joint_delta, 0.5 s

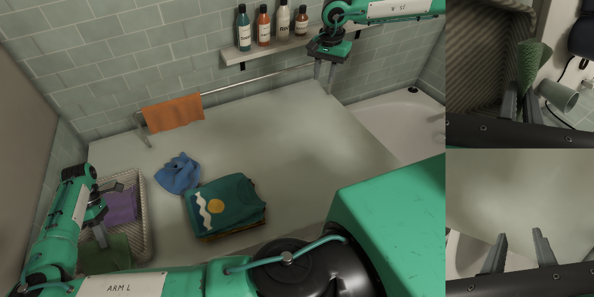R joints 115 31 -109 91 -70 84 -69, 623 -143 316, 1 0 -100, 82 57 0, 36. L joints 68 75 -81 74 87 -115 89, 417 659 119, -63 0 -78, -78 0 63, 9. Torso joints 697. Base. Camera 4 320 820, 66 -10 -74, -29 -95 -13

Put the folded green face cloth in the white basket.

R500500500501500500501500 L548442417418510500472497 B500500500
